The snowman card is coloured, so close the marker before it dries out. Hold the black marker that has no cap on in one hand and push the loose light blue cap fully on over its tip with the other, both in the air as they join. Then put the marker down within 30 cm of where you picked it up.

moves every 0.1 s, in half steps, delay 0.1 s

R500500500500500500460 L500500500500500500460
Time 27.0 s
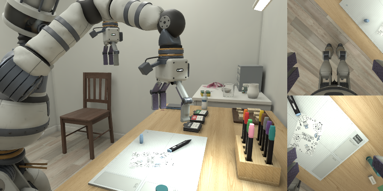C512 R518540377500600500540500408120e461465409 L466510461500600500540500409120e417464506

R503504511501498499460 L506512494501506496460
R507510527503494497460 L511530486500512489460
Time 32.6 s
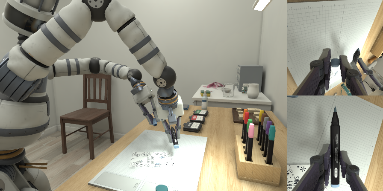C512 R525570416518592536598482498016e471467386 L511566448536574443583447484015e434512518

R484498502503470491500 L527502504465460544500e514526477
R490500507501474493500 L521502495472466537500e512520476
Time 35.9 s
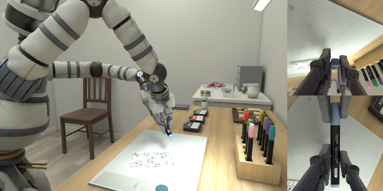C512 R520567429517590540595474517016e468465388 L516566451531571437595475519015e436517514

R498502493
R500504486
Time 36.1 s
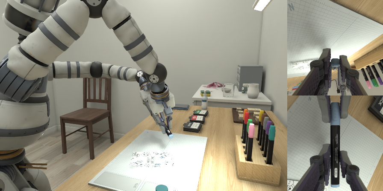C512 R520567429517590541595474517016e468465388 L516566450531570436595475519015e436517514

R503504486
R501502490
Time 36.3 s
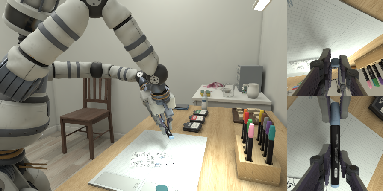C512 R520567427516589542595474517016e469465385 L516566449531570436595475519015e437517514

hold
R501500496
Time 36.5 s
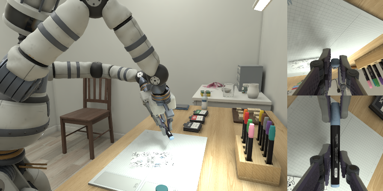C512 R520567427516589542595475517016e469466384 L516566448531570436595475519015e437518513

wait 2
L500500503500500500527
hold
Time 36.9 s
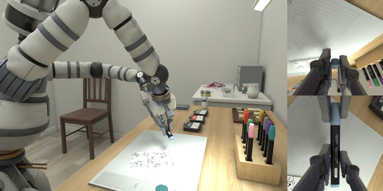C512 R520567426516589542595475517016e469466384 L516566448531570436595475519015e437518513

hold
hold
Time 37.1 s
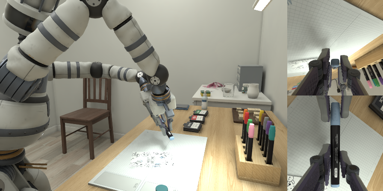C512 R520567426516589542595475517016e469466384 L516566448531570436595475519027e437518513

hold
hold
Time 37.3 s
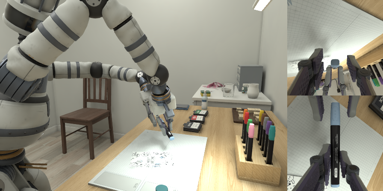C512 R520567426516589542595475517016e469466384 L516566448531570436595475519042e437518513

R501502493 L496494510
R504506482 L489484528
R500514486496502504500 L482470550
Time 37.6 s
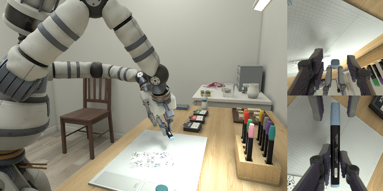C512 R520567426516589542595475517016e469466384 L516566449531570436595475519043e437518514

R492522509489506511500e502508555 L476458565
R485532530482508519500e497516600 L473452568
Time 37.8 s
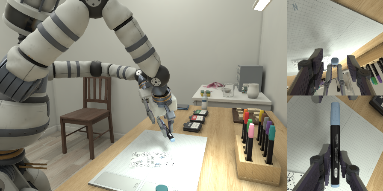C512 R521568424516590542595475517016e470466383 L514563453532570436595474519043e435516518

R484540537475512523500 L475452563
R485544527475512526500 L482472538
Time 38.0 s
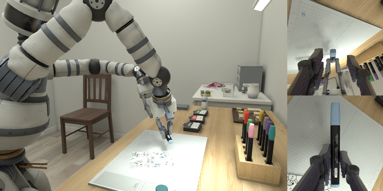C512 R519571426511593536597482516016e470467392 L512558460532570436595474519042e431513523

R493536516478512520500 L493482516
R497530506485508516500
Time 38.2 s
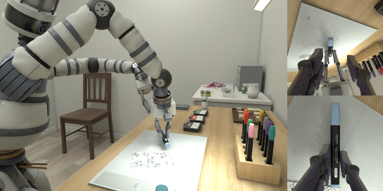C512 R518576429504596527599492513016e470472403 L510555465532570436595474519042e429511526

R499524501
R500514500
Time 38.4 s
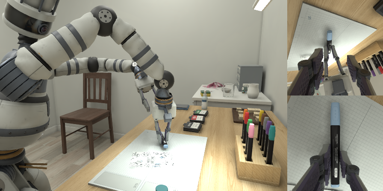C512 R517579430499598521600499510016e470476409 L509554465531570436595475519042e429511526

hold
L500500500
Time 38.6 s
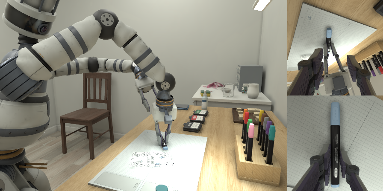C512 R517580430498598521600500509016e471477409 L510554465531570436595475519042e429511526

hold
hold
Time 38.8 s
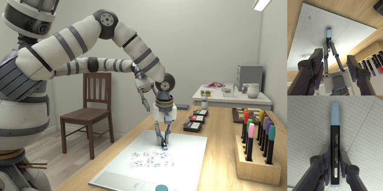C512 R517580430498598521600500509016e471477409 L509554465531570436595475519042e429511526

R500500500499500501516
hold
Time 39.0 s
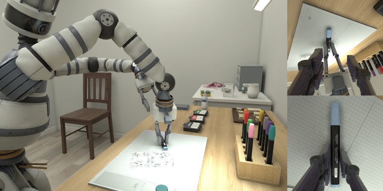C512 R517580430498598521600500509016e471477409 L510555465531570436595475519042e429511526

hold
hold
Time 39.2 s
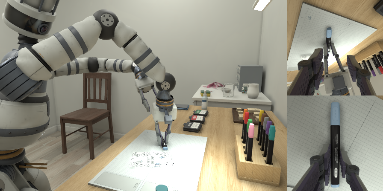C512 R517580430498598520600501509016e471477410 L510555465531570436595475519042e429511526

hold
hold
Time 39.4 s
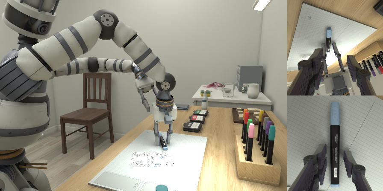C512 R517580430498598520600501509032e471477410 L510554465531570436595475519042e429511526

R500498500500500500518
R499478499
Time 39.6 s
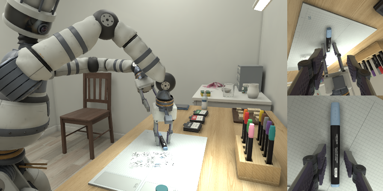C512 R517580430498598520600501509035e471477410 L510554465531570436595475519042e429511526

R500452497
R501422493
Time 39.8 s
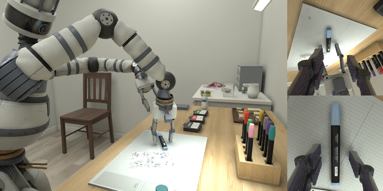C512 R517578430498598520600500509050e470476410 L510555465531570436595475519042e429511526

R501410490
R501414490500500500500e467458491
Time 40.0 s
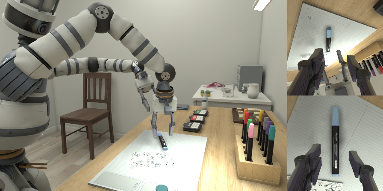C512 R517570429498598520600500509050e468472409 L510554465531570436595475519042e429511526

R501432490e473470496
R501460496
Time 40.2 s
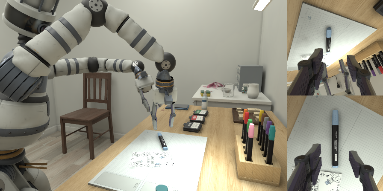C512 R517562428498598520600500509050e464468407 L510554465531570436595475519042e429511526

hold
R500498500
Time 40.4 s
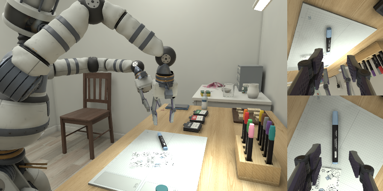C512 R517558428498598520600500509050e462466407 L510554465531570436595475519042e429511526

hold
hold
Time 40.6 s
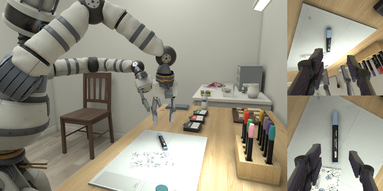C512 R517558428498598520600500509050e462466407 L510555465531570436595475519042e429511526

hold
hold
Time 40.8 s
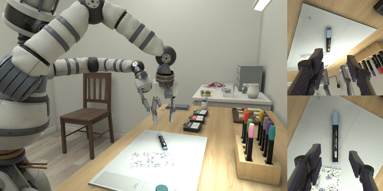C512 R517558428498598520600500509050e462466407 L510554465531570436595475519042e429511526

hold
hold
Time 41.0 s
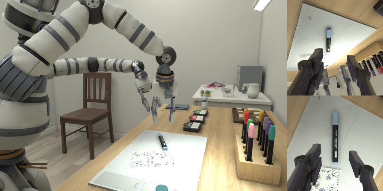C512 R517558428498598520600500509050e462466407 L510554465531570436595475519042e429511526

hold
hold
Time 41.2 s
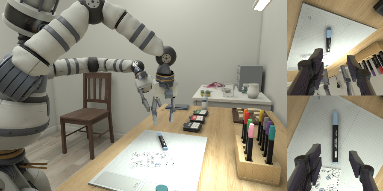C512 R517558428498598520600500509050e462466407 L510554465531570436595475519042e429511526

done
